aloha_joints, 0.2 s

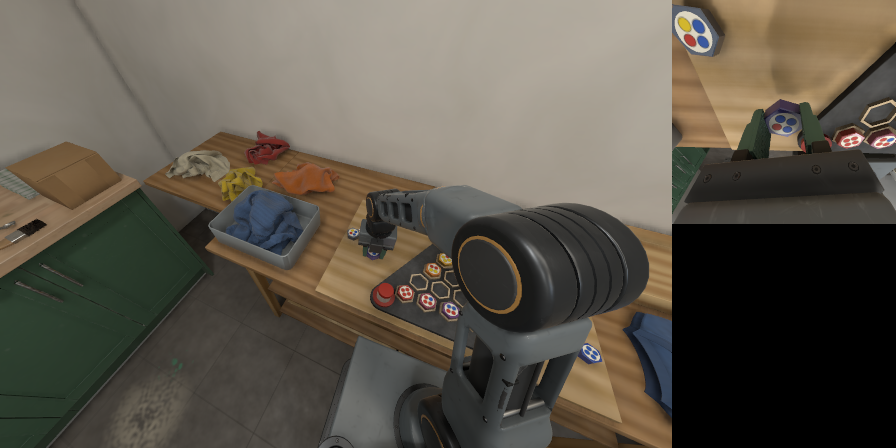R joints -33 18 114 0 49 23, 398 223 79, 0 0 -100, 17 -99 0, 38. Torso joints 511. Base. Camera 12 194 635, 60 23 -76, 36 -93 0
[-0.581, 0.308, 1.987, 0.004, 0.849, 0.409, 0.40, 0.511, 0.000, 0.000, 0.000]

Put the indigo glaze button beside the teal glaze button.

[-0.494, 0.187, 2.107, -0.006, 0.861, 0.364, 0.32, 0.511, 0.000, 0.000, 0.000]
